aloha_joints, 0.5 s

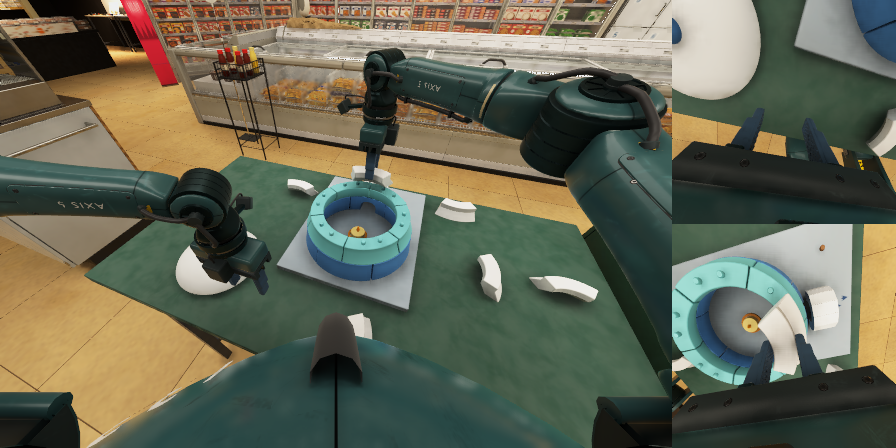R joints 100 11 -100 52 -77 91 -29, 595 -89 175, -1 0 -100, 93 -36 -1, 32. L joints 103 50 -111 131 -90 77 61, 331 170 90, -1 0 -100, -31 -95 0, 54. Torso joints 371. Base. Head 0 46. Camera 110 0 481, 70 0 -72, 0 -100 0
[1.798, 0.867, -1.932, 2.283, -1.574, 1.336, 1.072, 0.49, 1.746, 0.186, -1.737, 0.900, -1.349, 1.580, -0.506, 0.29, 0.371, 0.000, 0.000, 0.000, 0.000, 0.799]

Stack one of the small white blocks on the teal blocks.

[1.798, 0.867, -1.932, 2.283, -1.574, 1.336, 1.072, 0.49, 1.719, 0.193, -1.745, 0.917, -1.363, 1.550, -0.507, 0.00, 0.371, 0.000, 0.000, 0.000, 0.001, 0.799]
